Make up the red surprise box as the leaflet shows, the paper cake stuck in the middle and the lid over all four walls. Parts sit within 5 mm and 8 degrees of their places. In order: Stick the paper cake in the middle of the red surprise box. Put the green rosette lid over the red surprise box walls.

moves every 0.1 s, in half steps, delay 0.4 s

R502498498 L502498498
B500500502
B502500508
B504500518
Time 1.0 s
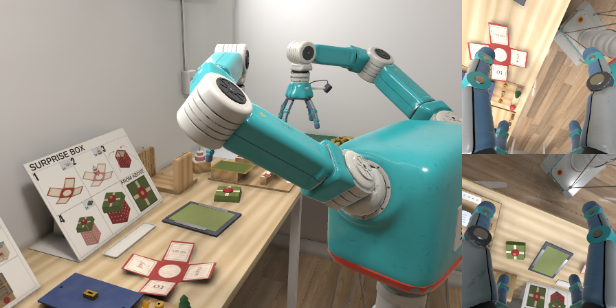C518 R551571553500600500428500431126t500427623i572500623m500572623r428500623e617530580 L498568473501600500572500569126t500573623i573500623m500427623r427500623e491529403

R500498500 L500498500 B505500528
R500496496 L500496496 B507501536
B509503543
B511504549
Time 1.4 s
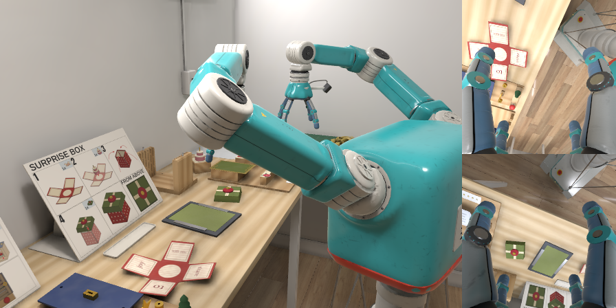C518 R548571553500600500429500430126t500427623i572500623m500572623r428500623e614530581 L497568471501600500571500570126t500573623i573500623m500427623r427500623e492529401

B512505553
R500498500 B513507556
L502498498 B515509557
B515511558
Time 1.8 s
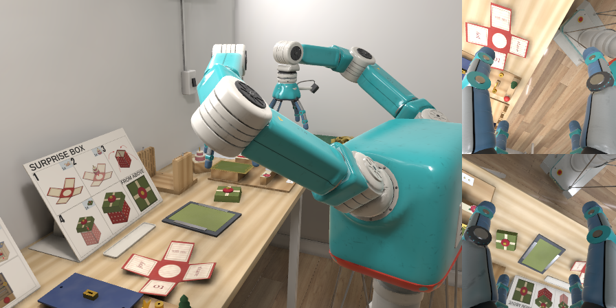C518 R536571547500600500439500421126t500427623i572500623m500572623r428500623e597530584 L496568459501600500561500579126t500573623i573500623m500427623r427500623e500529389

B515513558
B516516558
R500498498 B517519558
B516521562
